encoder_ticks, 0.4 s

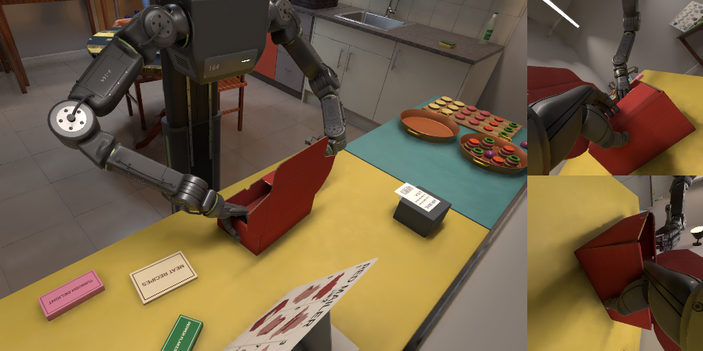R joints 25 60 -63 102 85 -23 -90, 441 -199 23, 55 4 -83, -10 100 -1, 3, tips 13 29 105, 18 44 105, 5 45 105, -10 45 102, -24 44 93. L joints 23 40 -54 96 114 -40 -82, 410 28 83, 7 -56 -83, -8 82 -56, 36, tips 13 -15 104, 18 -64 105, 3 -62 104, -11 -65 102, -24 -66 92. Torso joints 805. Base. Camera 915 -619 718, -56 57 -61, 67 74 8
2328,2726,1336,3206,3021,1785,1020,3,13,29,105,18,44,105,5,45,105,-10,45,102,-24,44,93,2315,2501,1436,3144,3346,1596,1115,36,13,-15,104,18,-64,105,3,-62,104,-11,-65,102,-24,-66,92,805,0,0,2048

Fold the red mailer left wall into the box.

2316,2720,1341,3190,3081,1798,945,0,18,68,82,16,26,95,4,35,99,-10,40,100,-23,40,91,2430,2520,1267,3250,2864,1697,1510,37,13,-15,104,18,-64,105,3,-65,105,-11,-64,102,-23,-66,92,804,0,0,2048
